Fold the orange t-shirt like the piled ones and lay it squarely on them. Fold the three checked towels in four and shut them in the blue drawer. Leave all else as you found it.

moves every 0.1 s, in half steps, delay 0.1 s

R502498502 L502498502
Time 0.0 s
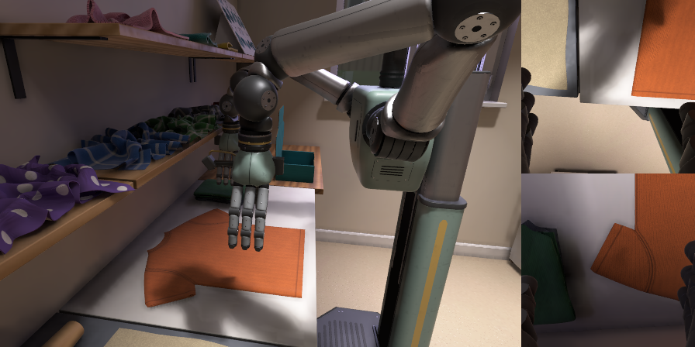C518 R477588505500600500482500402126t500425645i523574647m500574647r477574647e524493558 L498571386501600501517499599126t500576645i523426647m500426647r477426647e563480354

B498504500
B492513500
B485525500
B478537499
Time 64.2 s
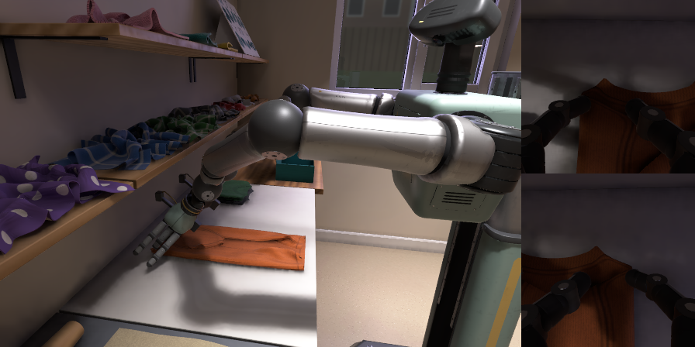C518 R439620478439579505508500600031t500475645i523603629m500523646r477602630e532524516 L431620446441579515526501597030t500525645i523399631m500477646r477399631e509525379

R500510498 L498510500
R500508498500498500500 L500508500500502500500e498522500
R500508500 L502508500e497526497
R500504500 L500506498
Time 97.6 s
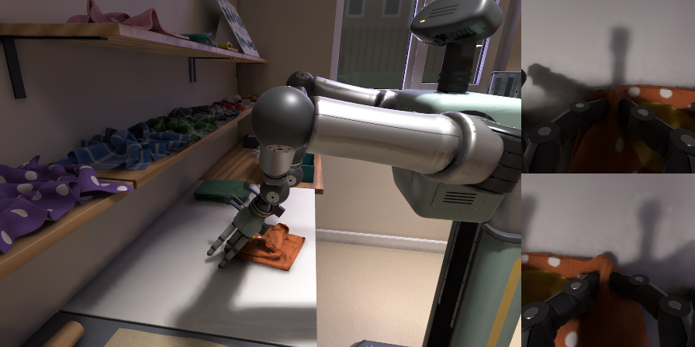C518 R492623475447584515527499596003t500487644i523586642m500507644r477583643e535514518 L481622447451584524544500590002t500516643i523423645m500496643r477414642e509520369

R506472499t500528484m500463474r500497501 L503472497r500497498
R506464499t500523488i500498501m500470481r500497501 L506466499500500502500t500475487i500501500m500533477r500498499
R508464498501500504500t500517492i500497502m500477487r500495502 L506464499501500504500t500480491i500504502m500526484r500499499
R508466498502500508500t500513495i500498501m500483492r500495502 L507464496504500507500t500486494i500504502m500518490
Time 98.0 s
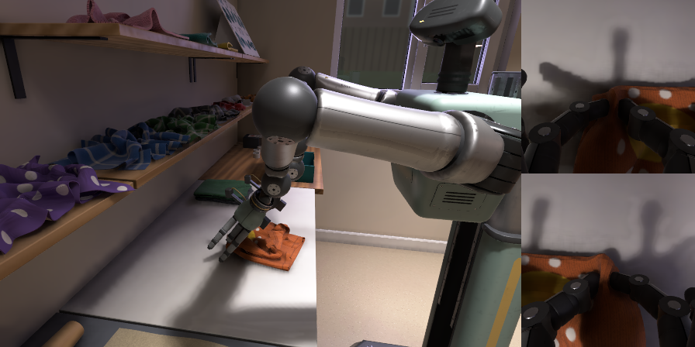C518 R493617474447583515527500596003t500486644i523585642m500507644r477579645e536510519 L482616447450583524544500590002t500516643i523424645m500496643r477414642e510516368

R508466498503500512500i500499500r500497501e503476485 L507466496506500511500t500487495i500501501m500516492
R509466496503500512500t500514494i500503498r500499500 L509466496506500511500i500499499r500502501
R511468495505500511500m500482491r500501499 L509466496505500511500i500498499m500517491r500503501
R510470498505500511500r500502499 L510468498505500511500i500498499
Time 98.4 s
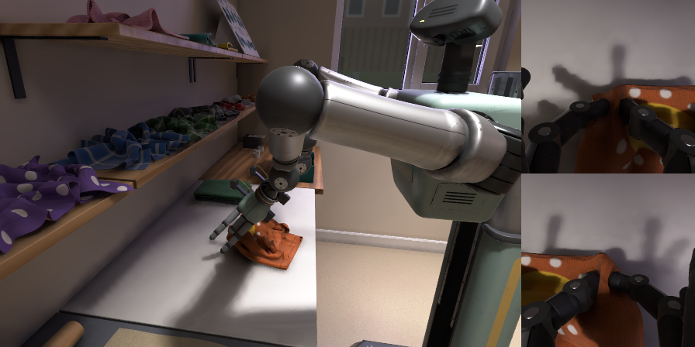C518 R494610474440579516527501596004t500486644i523582644m500507644r477575646e537505517 L483609446445579527544500590003t500516644i523425646m500495644r477415642e511512365

R508474498504500509500i500505497 L510476498504500507500t500486494i500498499r500503501e504486501
R508482498501500506500 L508482498503500505500r500504502
R506488499501500504500 L506486499r500504502
Rr500501500 L504494499500500502500i500499500
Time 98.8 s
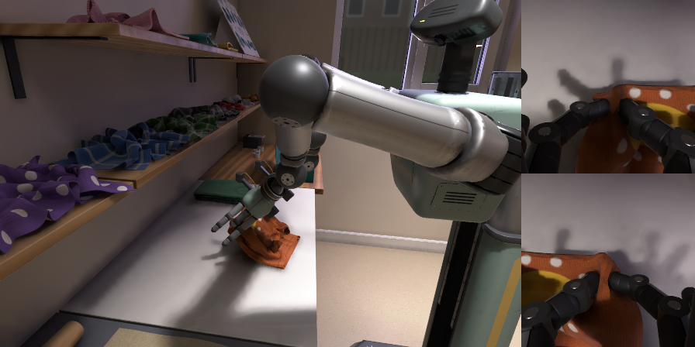C518 R496605473436575518527501596003t500486644i523587641m500507644r477577645e538502513 L485604446440575529544500590003t500516644i523423645m500495644r477420644e512509365

hold
hold
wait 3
R504498501 L504498499
hold
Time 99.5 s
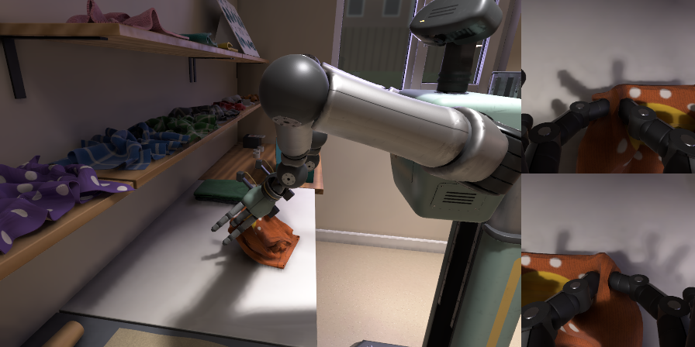C518 R496605473435574518527500596003t500486644i523588641m500507644r477578645e538501512 L485604446440574529544500590003t500516644i523422645m500495644r477422645e513509365

R504498499
hold
hold
hold
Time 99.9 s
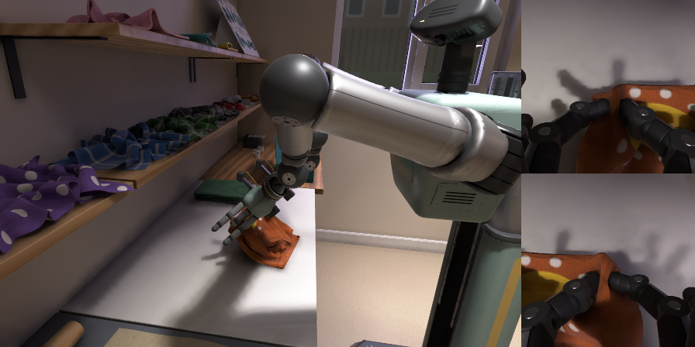C518 R496605473435574518527500596003t500486644i523588641m500507644r477578645e538501512 L485604446440574529544500590003t500516644i523422645m500495644r477422645e513509365

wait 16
R503490503500498502500 L504490501500498502500
R505482505501496504500 L507480503501496504500
R507472505501494506500 L511472504501494504500
R506464507501492506500 L513466505501492506500
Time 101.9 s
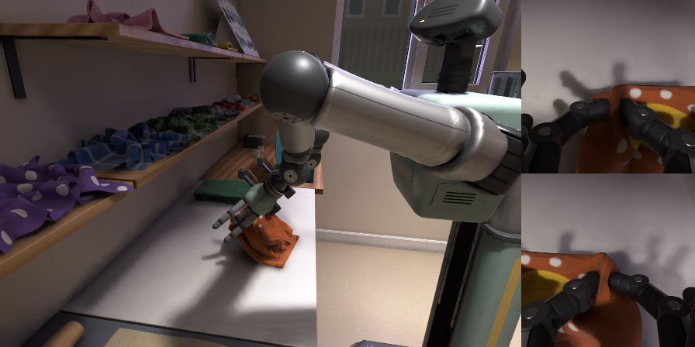C518 R496603474434573517525500597003t500486644i523588641m500507644r477578645e538500513 L486601446438573528542500591003t500516644i523422645m500495644r477422645e513507366

R506460511502490508500 L516460507504490507500
R507458513502488508500 L514456509504488507500
R506454511502488508500 L514456509502488508500e515462548
R505454513502488508500 L515456511502488508500e525448556
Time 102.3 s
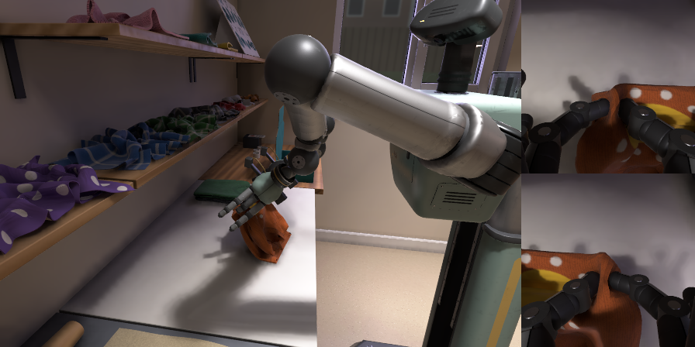C518 R497594476429569512517500599003t500486644i523588641m500507644r477578645e543495519 L488592447432569525534500594003t500516644i523422645m500495644r477422645e514501373

R505454513502488510500 L511456512502488510500e533440558
R507454513502490510500 L509456512502488510500e536440553
R507456513500494510500 L507456513502492510500e538444545
R505458513500498510500 L507456513504496509500e535454529
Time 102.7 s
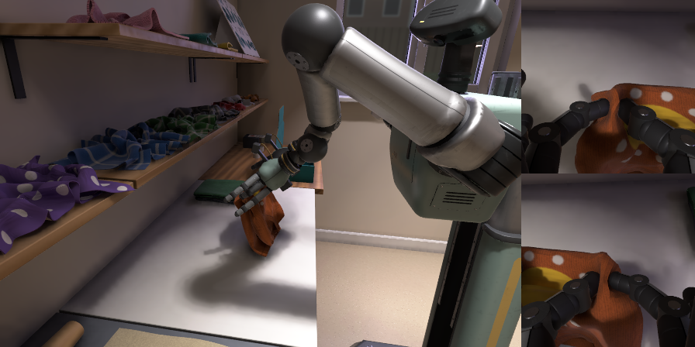C518 R498584479423564507509500600003t500486644i523588641m500507644r477578645e550490527 L490583450426564520526500596003t500516644i523422645m500495644r477422645e521489385

R503456514502498510500 L505458513504498509500e534458523
R501456514502500510500 L505456513502500510500e540456524
R501456516501500512500 L505456515502500510500e535464521
R501458516501500512500 L507458515502500510500e526476517
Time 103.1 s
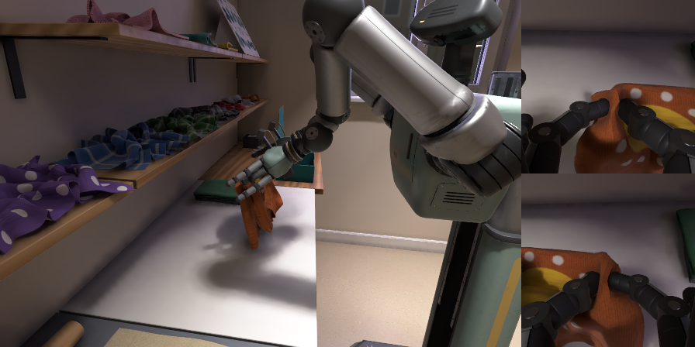C518 R498575482419558507508500600003t500486644i523588641m500507644r477578645e556486532 L491573453421558521525500597003t500516644i523422645m500495644r477422645e530479392

R501460514502500510500 L505462515502500510500e529474518
R500464510502500508500e502542547 L505466513502500510500e537470520
R500472510502500508500e487580562 L505466513502500510500e535474519
R499486513t500516493m500480489e490558539 L503466516504500507500e525482513
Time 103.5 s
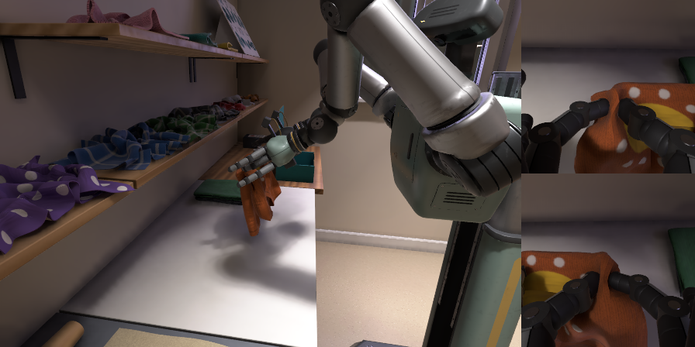C518 R498566485415552507508500600003t500486644i523588641m500507644r477578645e559487539 L491565457417552521525500597003t500516644i523422645m500495644r477422645e537472397

R499494504t500515493m500481490 L505474511503500505500
R501496496t500514494m500482491 L504486501
L503496497
L502498498
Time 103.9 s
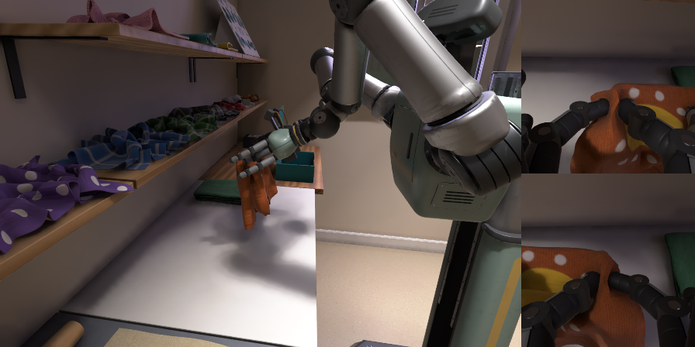C518 R497565486414551507508500600003t500486644i523588641m500507644r477578645e558494543 L492561459415549522525500597003t500516644i523422645m500495644r477422645e542469399

hold
Lt500486494
Lt500485494m500519490
R503498495
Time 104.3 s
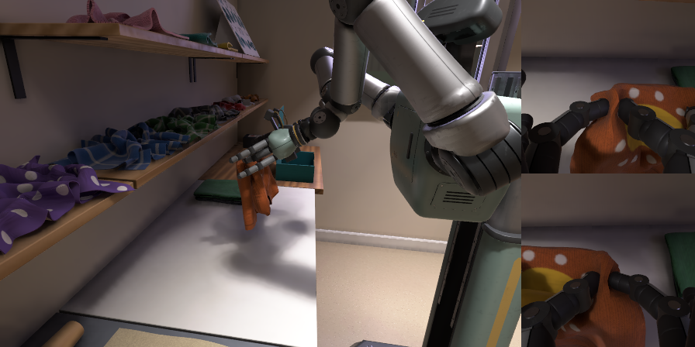C518 R497565487414551507508500600003t500486644i523588641m500507644r477578645e558494543 L492561459415549522525500597003t500516644i523422645m500495644r477422645e542469399

Lt500486495m500517491
Lm500518491
Lt500486494m500519490
hold
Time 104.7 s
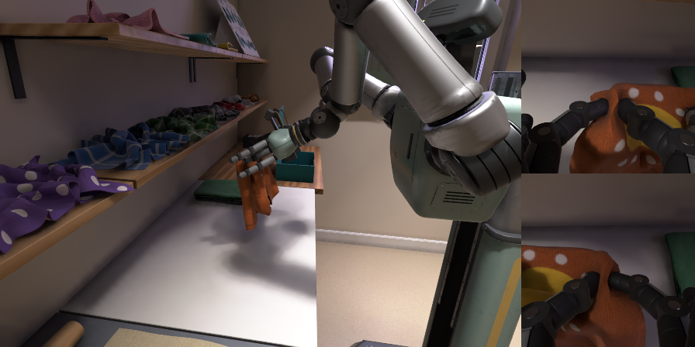C518 R497565486414551507508500600003t500486644i523588641m500507644r477578645e558494543 L492561459415549522525500597003t500516644i523422645m500495644r477422645e542469399

hold
hold
hold
hold
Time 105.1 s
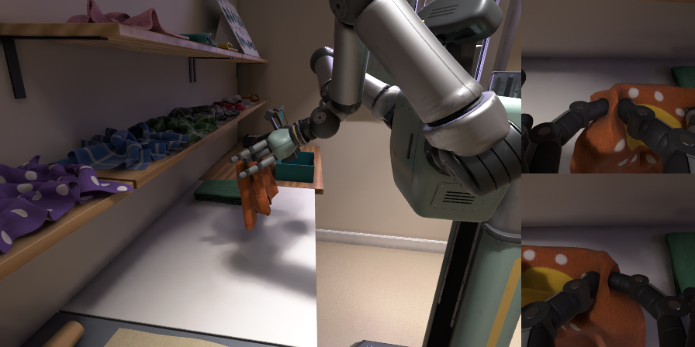C518 R497565486414551507508500600003t500486644i523588641m500507644r477578645e558494543 L492561459415549522525500597003t500516644i523422645m500495644r477422645e542469399

hold
hold
hold
hold
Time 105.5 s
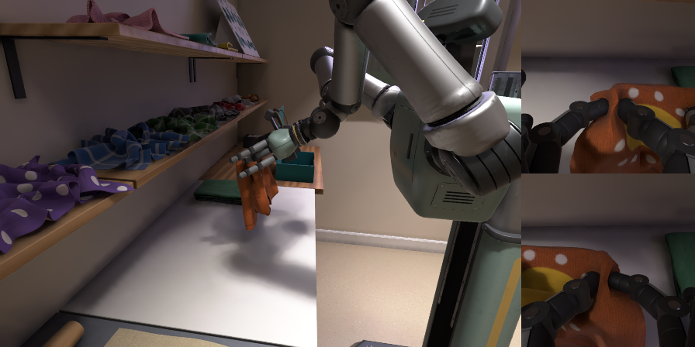C518 R497565486414551507508500600003t500486644i523588641m500507644r477578645e558494543 L492561459415549522525500597003t500516644i523422645m500495644r477422645e542469399

hold
hold
hold
R500498498e503500505 L500500498
R496498499e508496508 L495502497500502500500
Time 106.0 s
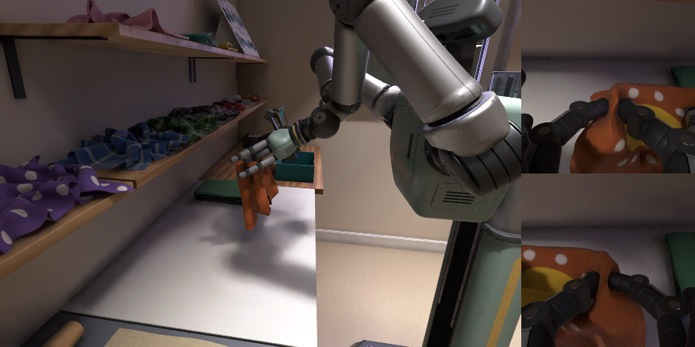C518 R497565486414551507508500600003t500486644i523588641m500507644r477578645e558494543 L492561459415549522525500597003t500516644i523422645m500495644r477422645e542469399

R490498502500498500500e516500515 L491502496
R488498503500496500500e519504522 L489504496500504500500
R487498505e518508525 L487504499
R487498505500496502500e518510525 L485506497500504500500
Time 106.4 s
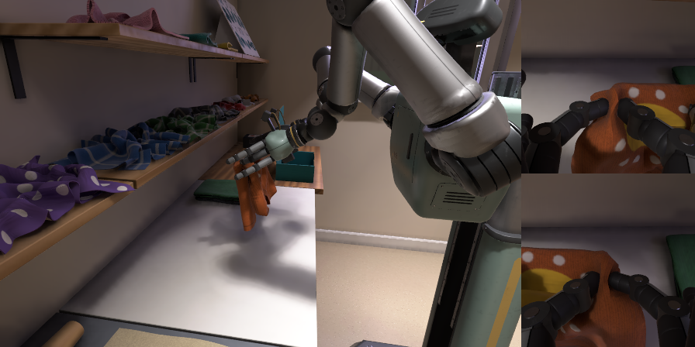C518 R495565487414551506507500600003t500486644i523588641m500507644r477578645e561493545 L490562459416549524527500596003t500516644i523422645m500495644r477422645e540470397

R487498505500496502500e519508522 L487506497500504500500
R486496503500496502500e516506519 L489504496500504500500
R490498502e512508518 L491502496
R496498501 L493500495500502500500
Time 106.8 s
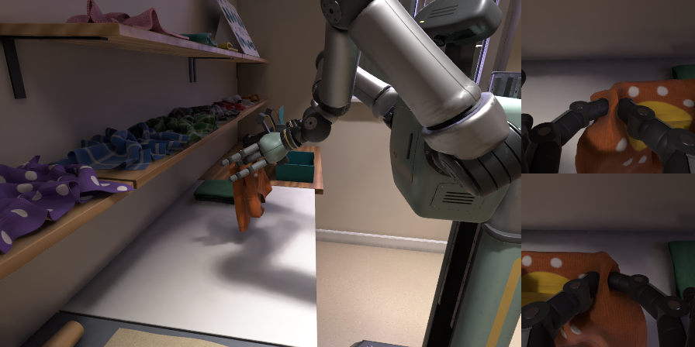C518 R491565488413550504504500600003t500486644i523588641m500507644r477578645e564494549 L486564459417549526530500595003t500516644i523422645m500495644r477422645e537472394

R500500500
L502500498
hold
hold
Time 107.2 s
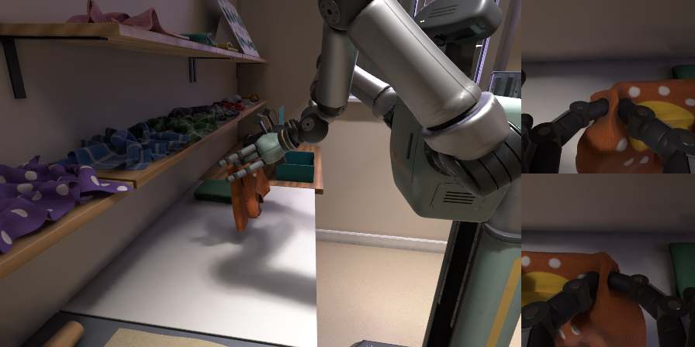C518 R490566489413550503504500600003t500486644i523588641m500507644r477578645e565495551 L485564459417549527531500595003t500516644i523422645m500495644r477422645e536472393

hold
hold
L503498495
hold
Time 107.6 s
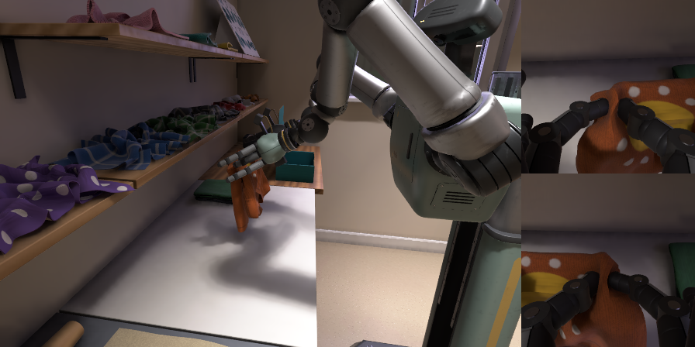C518 R491566489413550503504500600003t500486644i523588641m500507644r477578645e565495551 L485564459417549527531500595003t500516644i523422645m500495644r477422645e536472393

hold
hold
hold
hold
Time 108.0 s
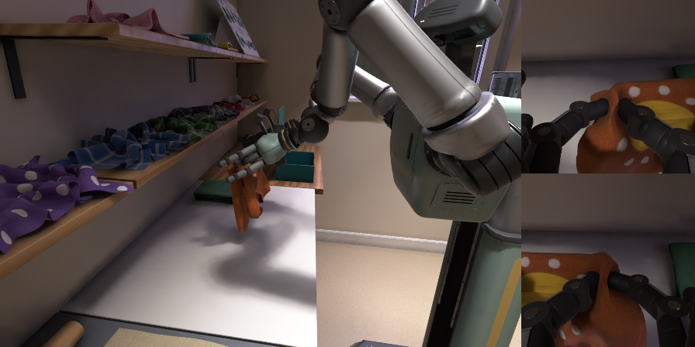C518 R491566489413550503504500600003t500486644i523588641m500507644r477578645e565495551 L485564459417549527531500595003t500516644i523422645m500495644r477422645e536472393

B500499500
B500492500
L502498498 B500481500
R503498503 B500470500
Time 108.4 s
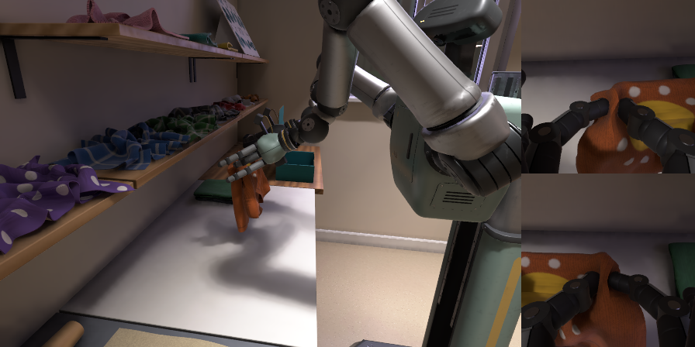C518 R491565489413550503504500600003t500486644i523588641m500507644r477578645e565495552 L485564459417549527531500595003t500516644i523422645m500495644r477422645e536472394

Rt500517492m500479488 B500459499
Rt500519491m500476486 B500450499
Rt500515494m500482491r500499500 B500444499
B500440499
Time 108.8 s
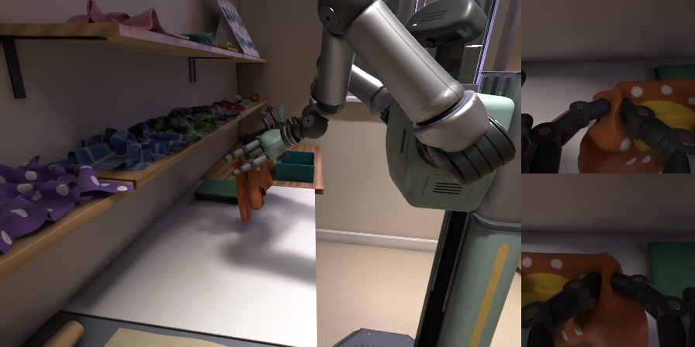C518 R494565506413550504504500600003t500486644i523588641m500506644r477578645e568495569 L488564476417549527531500595003t500516644i523422645m500495644r477422645e539472410

B500437499
Rt500515493r500501500 B500438499
B500439499
B500444499
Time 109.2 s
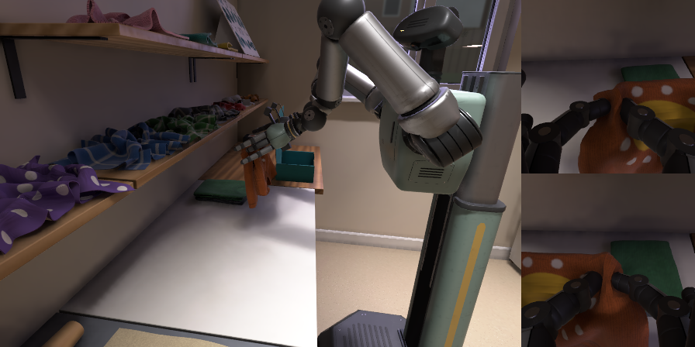C518 R499565534413550504504500600003t500486645i523588641m500507644r477577645e573495595 L493564504417549527531500595003t500516644i523422645m500495644r477422645e544472437

Lt500485494 B500448499
B500457500
B500467500
B500478499
